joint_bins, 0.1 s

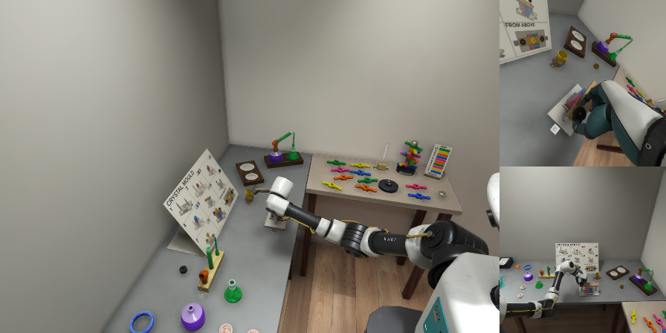R joints 30 35 73 -3 -87 62, 490 -586 108, 0 0 -100, 25 -97 0, 24, tips 15 20 124, 16 73 125, 7 45 71, -10 41 61, -22 40 55. Torso joints 361. Base. Camera 325 343 974, 24 -79 -56, -96 -27 -3

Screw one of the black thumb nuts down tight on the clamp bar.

116 140 138 155 145 103 58 128 128 128 128 128 128 128 128 128 128 128 128 128 128 128 128 128 128 128
